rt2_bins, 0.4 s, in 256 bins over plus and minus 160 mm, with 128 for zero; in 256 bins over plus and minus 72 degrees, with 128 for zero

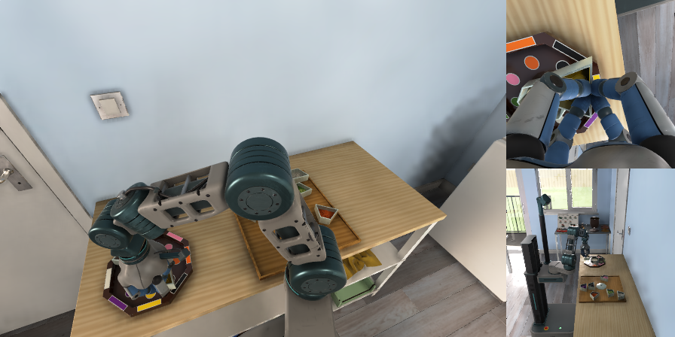R 346 282 106, 0 -1 -100, -50 86 -1, 2, tips 0 -10 155, 11 0 156, 0 11 156, -10 0 156. Base. Camera 20 134 723, 71 -26 -65, -34 -94 0

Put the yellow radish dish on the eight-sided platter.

0 129 158 119 128 128 149 255 128 127 129 128 128 128 128 128 128 128 128 128 128 128 128
